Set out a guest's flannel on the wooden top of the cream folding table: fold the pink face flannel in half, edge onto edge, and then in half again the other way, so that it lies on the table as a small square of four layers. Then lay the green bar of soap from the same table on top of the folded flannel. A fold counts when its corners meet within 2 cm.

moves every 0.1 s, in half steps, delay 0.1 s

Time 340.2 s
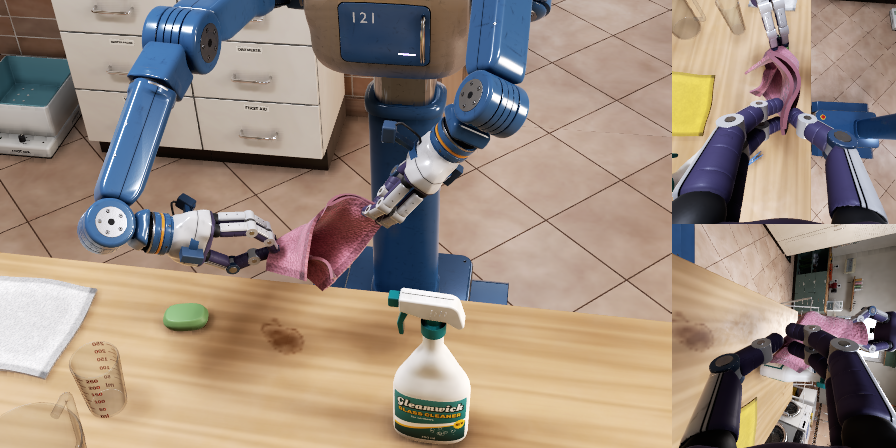C541 R465731507589540521540409503003t500491644i512510645m488511645e436674571 L506711504439579511518501598002t500512646i512492648m488493648e558627574

hold
hold
R518524532 L498496504499500493500
R525538531 L495494504497500487500
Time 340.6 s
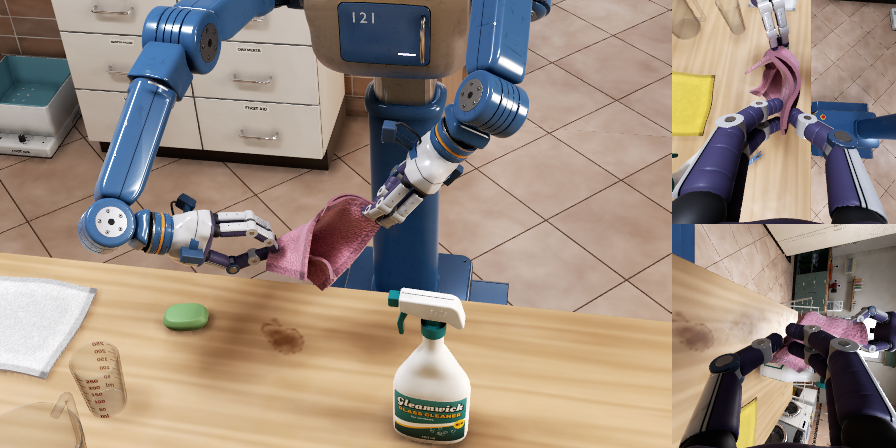C541 R465731507589540521540409503003t500491644i512510645m488511645e436674571 L506711504439579511518501598002t500512646i512492648m488493648e558627574

R532548531 L492494503496502485500
R535550531 L491494505496500482500
R542548530 L492494506496500482500
R545546528 L494492505496500482500
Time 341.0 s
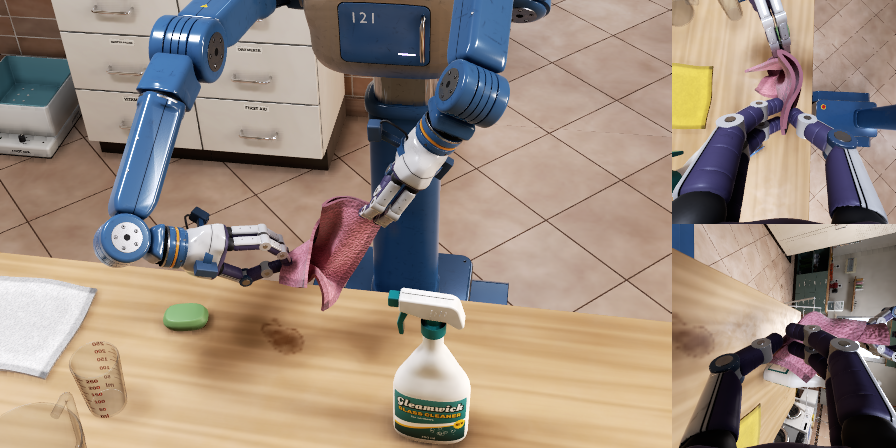C541 R469739507589540521540408503003t500490644i512510645m488512646e438677569 L505711503449586509518500598002t500512646i512491648m488493648e553627576

R548546528 L494492505498500484500
R548544528 L494494505496500485500
R544538529 L495496507497500487500
R538532529 L495496507497502490500
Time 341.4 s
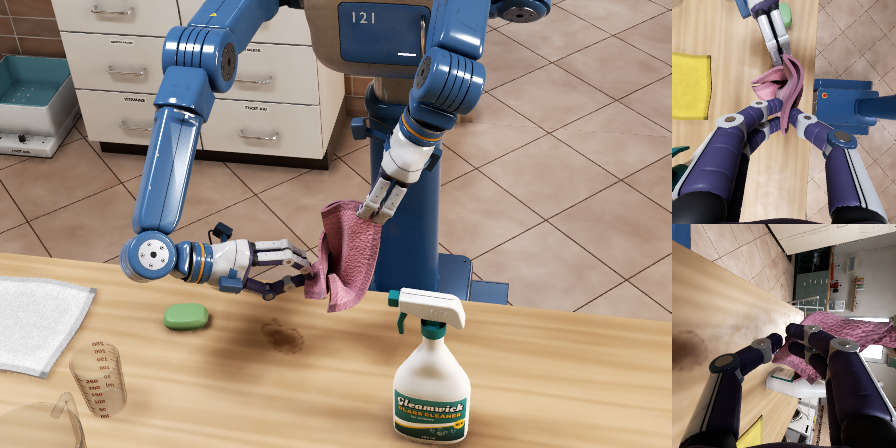C541 R478746507589540521540408503004t500490644i512510645m488512646e442681568 L504710503459591507518501598002t500512646i512491648m488493648e548627578

R525522529
L498496507499500498500
Rt500500502i500499501m500499501
Rm500499502
